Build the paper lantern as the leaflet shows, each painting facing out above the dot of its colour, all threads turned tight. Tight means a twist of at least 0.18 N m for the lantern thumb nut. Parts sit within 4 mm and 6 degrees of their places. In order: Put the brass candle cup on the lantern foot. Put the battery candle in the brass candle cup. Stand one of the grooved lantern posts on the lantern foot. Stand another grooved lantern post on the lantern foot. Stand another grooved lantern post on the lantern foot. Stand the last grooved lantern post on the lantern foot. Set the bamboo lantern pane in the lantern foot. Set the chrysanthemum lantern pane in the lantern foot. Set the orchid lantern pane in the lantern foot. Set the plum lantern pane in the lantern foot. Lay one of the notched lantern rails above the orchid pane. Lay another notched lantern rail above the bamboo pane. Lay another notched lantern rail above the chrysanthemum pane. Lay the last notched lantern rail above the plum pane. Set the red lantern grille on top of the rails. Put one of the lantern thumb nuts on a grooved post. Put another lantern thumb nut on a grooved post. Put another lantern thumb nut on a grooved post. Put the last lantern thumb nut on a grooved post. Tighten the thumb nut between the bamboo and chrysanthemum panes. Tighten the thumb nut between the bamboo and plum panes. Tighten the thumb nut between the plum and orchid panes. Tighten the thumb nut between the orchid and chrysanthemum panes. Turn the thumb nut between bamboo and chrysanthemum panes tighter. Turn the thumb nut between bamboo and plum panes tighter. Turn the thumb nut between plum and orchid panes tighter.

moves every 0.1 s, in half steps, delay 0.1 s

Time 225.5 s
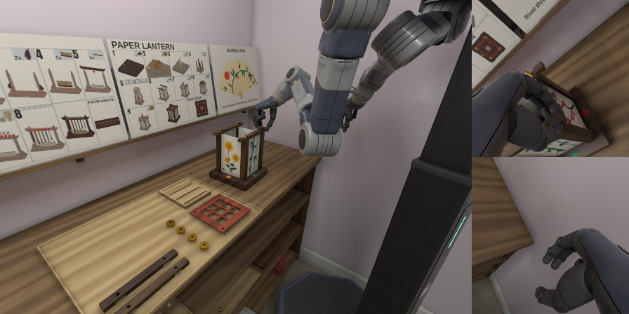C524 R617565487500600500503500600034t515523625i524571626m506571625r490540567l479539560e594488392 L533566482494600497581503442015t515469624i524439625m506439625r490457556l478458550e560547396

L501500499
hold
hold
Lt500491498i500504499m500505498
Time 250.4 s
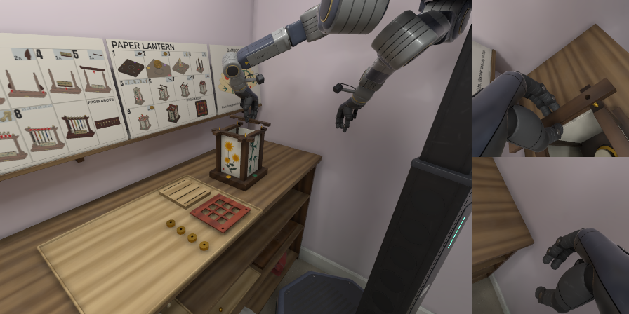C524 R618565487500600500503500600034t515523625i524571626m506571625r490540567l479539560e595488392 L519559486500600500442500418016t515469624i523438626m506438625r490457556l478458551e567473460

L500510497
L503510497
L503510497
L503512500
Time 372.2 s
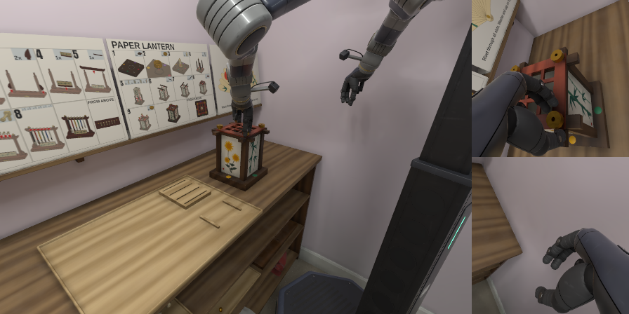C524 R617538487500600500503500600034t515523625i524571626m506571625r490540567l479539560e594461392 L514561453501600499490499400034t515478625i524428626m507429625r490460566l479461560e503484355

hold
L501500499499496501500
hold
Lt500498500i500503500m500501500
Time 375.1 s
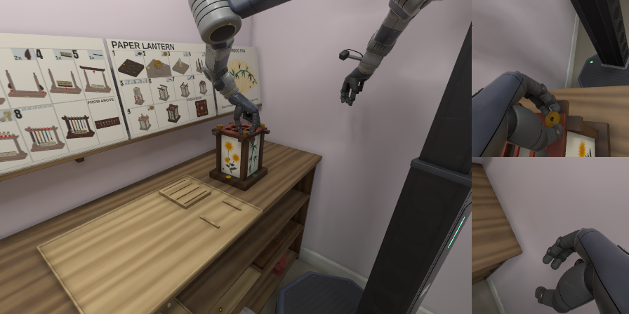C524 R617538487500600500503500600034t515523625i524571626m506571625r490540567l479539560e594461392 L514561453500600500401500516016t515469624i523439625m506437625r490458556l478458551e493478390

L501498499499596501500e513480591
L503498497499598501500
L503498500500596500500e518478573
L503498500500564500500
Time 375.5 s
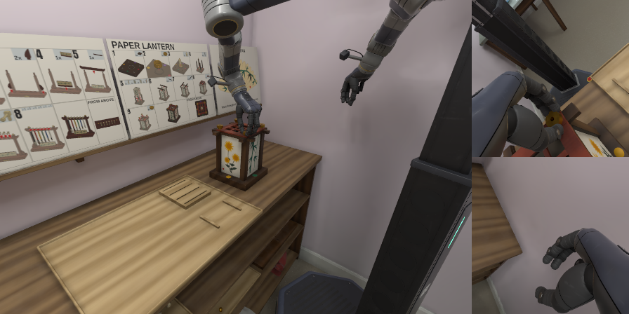C524 R617538487500600500503500600034t515523625i524571626m506571625r490540567l479539560e594461392 L514561453500600500437500578016t515469624i523439625m506437625r490458556l478458551e495474409

L503498497499524501500
L503498497
L503498497500500500500
hold
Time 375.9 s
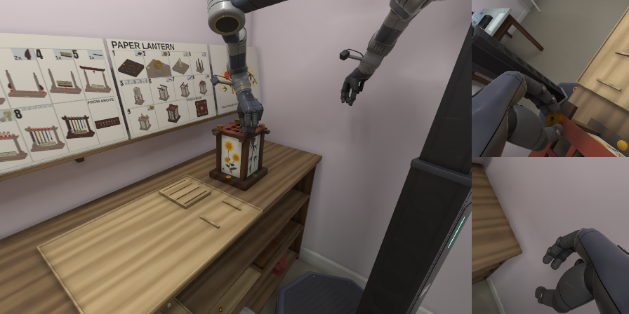C524 R617538487500600500503500600034t515523625i524571626m506571625r490540567l479539560e594460392 L514561453500600499454501589016t515469624i523439625m506437625r490458556l478458551e497472415

Lt500481493r500499499
L503498500t500483495i499509498m500508497
Lt500493498i500504499m500503499r499500500
L503498500500498500500t500501500i500499500m500499500r500501501
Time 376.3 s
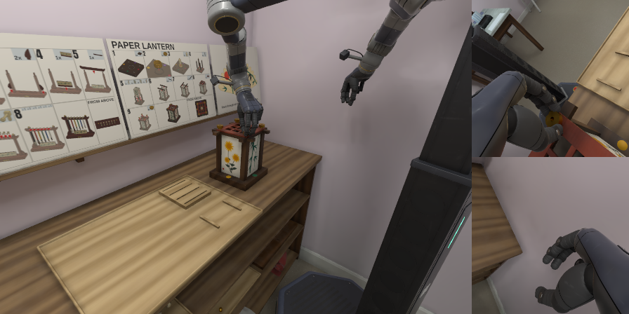C524 R617538487500600500503500600034t515523625i524571626m506571625r490540567l479539560e594460392 L514561453500600500454501589016t515469624i524439626m506436625r490457556l478458551e497472415

L503498497500490500500t500502500i499498500m500498500
L503498497500478500500t500503500i499497500m500497500
L503498500501450501500t500503500i500496500m500496500
L503500500501420501500t500507500i500492500m500494500r500501502l500501503e485512446
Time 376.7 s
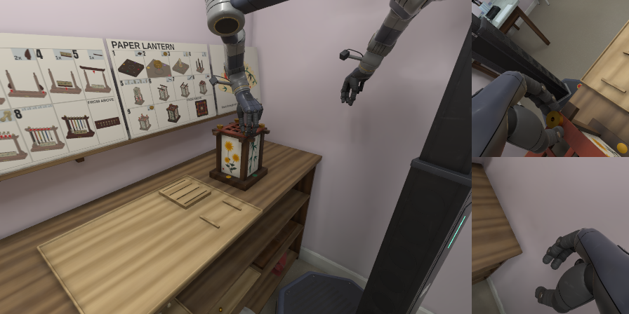C524 R617538487500600500503500600034t515523625i524571626m506571625r490540567l479539560e594460392 L514561453500600500443501582023t515473624i523436626m506434626r490458556l478458551e496472413

L503500497500406500500t500505500m500496500r500501506
L503498497500402500500l501502505
L501498499500402500500l500501503e491518408
L501498499500402500500r500500502l500500503
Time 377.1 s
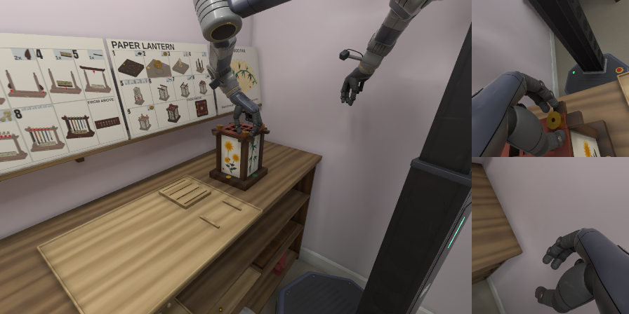C524 R617538487500600500503500600034t515523625i524571626m506571625r490540567l479539560e594460392 L514561453500600500403500524034t514478624i523429626m506429626r490459562l478460555e493476398

L503498500500402500500r500500502l500500502e504514401
L504498499501404501500r500500502
L504498499501404501500r500500502l500500501e517508403
L504498499500404500500l500500501
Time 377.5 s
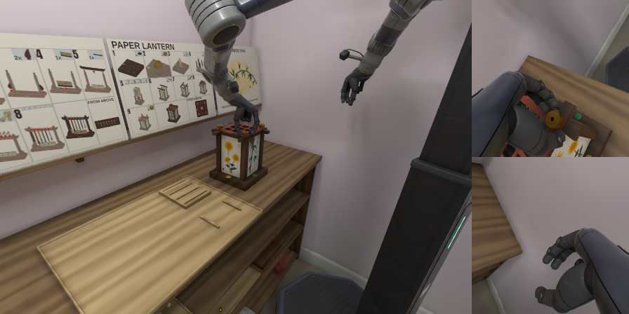C524 R617538487500600500503500600034t515523625i524571626m506571625r490540567l479539560e594461392 L514561453500600500412499453034t514478624i523429626m506429626r490459564l478460558e494479377

L503498500500412500500r500501501e514490433
L503498500500422500500l501501501
L503500500500428500500r500500501l501501501e517502457
L504500499500434500500e533528456
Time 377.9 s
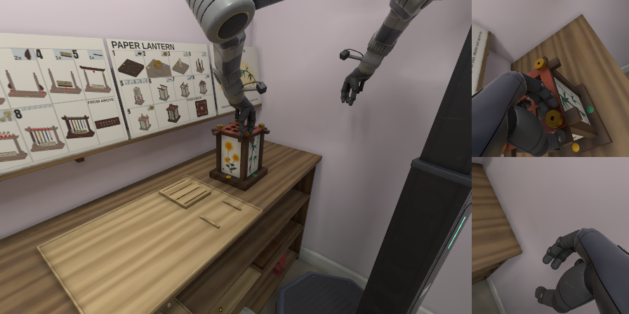C524 R617538487500600500503500600034t515523625i524571626m506571625r490540567l479539560e594461392 L514561452500600499458499409034t514478624i523429626m506429626r490460566l479461559e497477362

L506498500500436500500
L503496500501438501500
L500496500501460501500e553552475
hold
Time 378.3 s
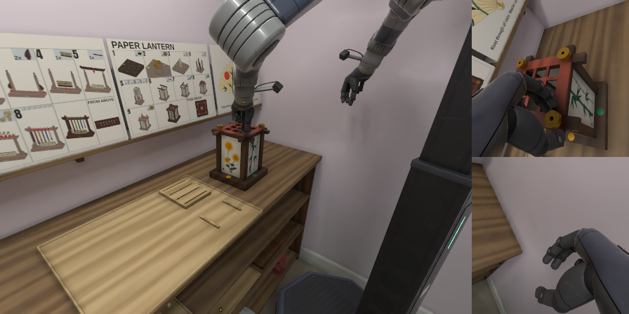C524 R617538487500600500503500600034t515523625i524571626m506571625r490540567l479539560e594461392 L514561453501600500502500400034t514478624i523429626m506429626r490460566l479461560e508488352

L500500500499498501500
hold
hold
Lt501496500i500505500m500504500
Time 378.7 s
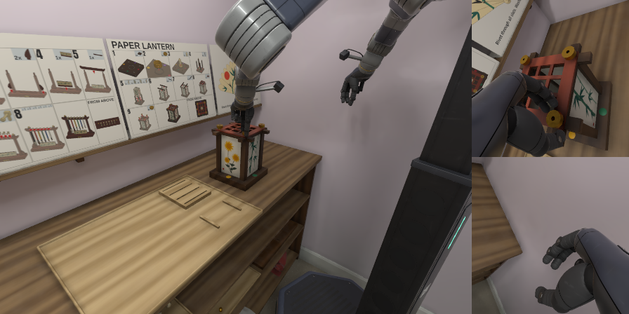C524 R617538487500600500503500600034t515523625i524571626m506571625r490540567l479539560e594461392 L514561453500600500505500400034t514478624i523429626m506429626r490460566l479461560e510490352

Lt501495500i500507500m500506500
Lt500495500i500507500
Lt500495500i500507499m500506500
Lt500496500i500508499m500506500
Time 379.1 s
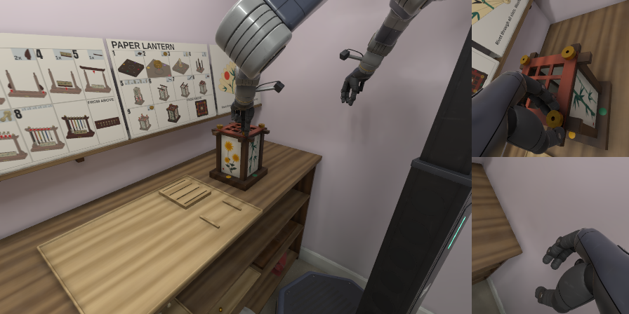C524 R617538487500600500503500600034t515523625i524571626m506571625r490540567l479539560e594461392 L514561453500600500505500400023t515473624i523436626m506435626r490460566l479461560e510490352

Lt500498500i500502500m500506500
Lt500496499i500502499m500502499
Lt501487497i499505498m500504498r500500498l500500498
Lt502481494i499509497m500507496r500500497
Lt501485496i499507498m500506497l501500497
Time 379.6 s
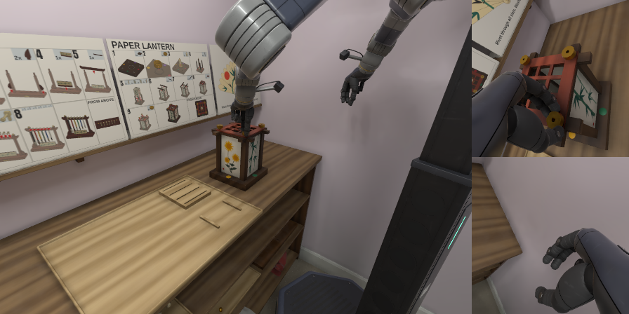C524 R617538487500600500503500600034t515523625i524571626m506571625r490540567l479539560e594461392 L514561453500600500505500400018t515471625i524438626m506438626r490460565l479461559e510490352

L503500500500502500500t501485496i498509498m500507497r500500497
L503500500500514500500m500508497r500500497l501499497
L503500500500530500500i498509497r500500497
L503500500500544500500e432426538
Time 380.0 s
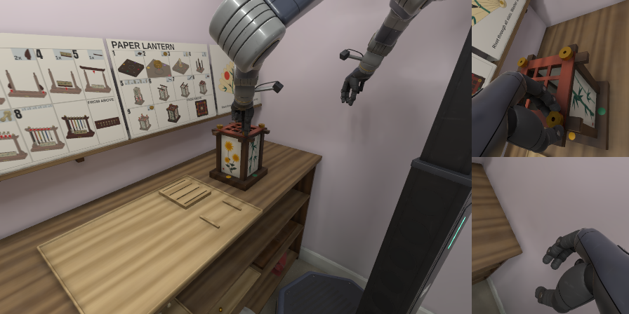C524 R617538487500600500503500600034t515523625i524571626m506571625r490540567l479539560e594461392 L514561453500600500497500400017t515471624i524439626m506438625r491460561l479460555e508488352

L501500499500550500500t501482495i499510497m499508497r500500497l500500498e449444539
L500500500500554500500t501480493i498511496m499509496l500500498
L501500499500560500500t501479493r499499497l500500498e487498531
L504500499500572500500l500499498
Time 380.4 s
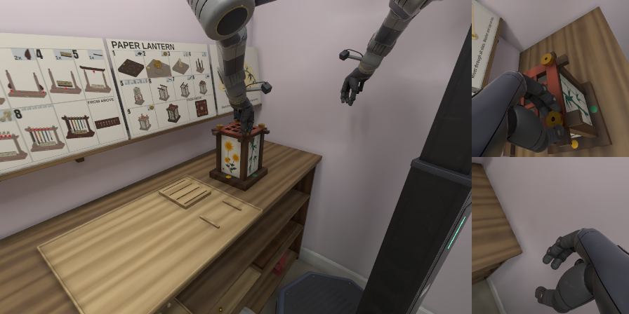C524 R617538487500600500503500600034t515523625i524571626m506571625r490540567l479539560e594461392 L513561453500600499460499409016t516470624i524439626m505438625r491460558l479460553e496476360

L506500500501584499500
L506500500501592499500e485510573
L503500500500594500500r500499499l500499499
L503498500500596500500
